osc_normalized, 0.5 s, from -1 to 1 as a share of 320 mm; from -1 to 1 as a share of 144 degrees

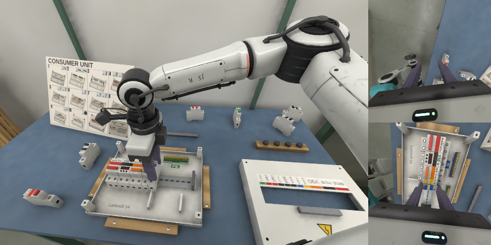R 403 -14 78, -4 1 -100, 92 -39 -4, 44. L 361 353 163, 0 0 -100, 100 -2 0, 55. Base. Camera 150 -26 473, 71 -23 -67, -30 -95 0

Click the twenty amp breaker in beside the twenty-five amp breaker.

[-0.003, 0.003, -0.049, -0.004, -0.015, 0.000, 0.46, 0.000, 0.000, 0.000, 0.000, 0.000, 0.000, 0.14, 0.000, 0.000, 0.000]
